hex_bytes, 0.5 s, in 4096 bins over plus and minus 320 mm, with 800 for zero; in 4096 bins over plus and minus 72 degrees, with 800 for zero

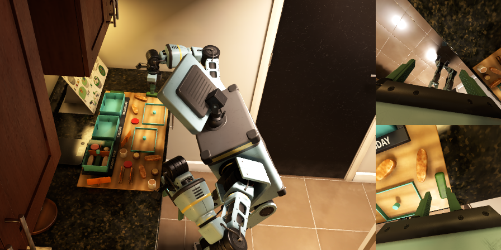R -114 1379 1792, 0 100 0, 10 0 100, 36. L 17 1238 906, 0 100 0, -50 0 86, 110. Base. Camera 1446, 4 67 74, 100 -6 0

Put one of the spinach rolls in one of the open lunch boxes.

8048468E18007FF7F1AB8800800800800800800000800800800
